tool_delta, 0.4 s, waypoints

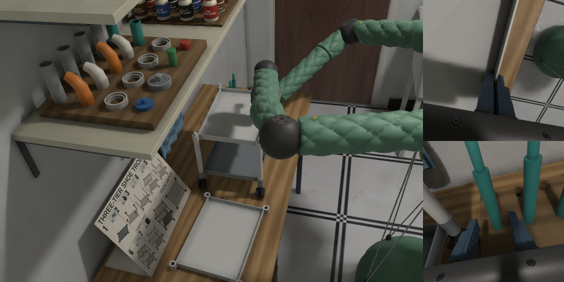R -13 1208 1615, -87 41 27, 30 0 95, 43. L 119 1020 1318, -1 100 0, 96 1 -29, 3. Base. Camera 1298, -6 65 76, 100 10 0

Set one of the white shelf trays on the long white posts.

R500500500 L499500503500500500527 B500500500
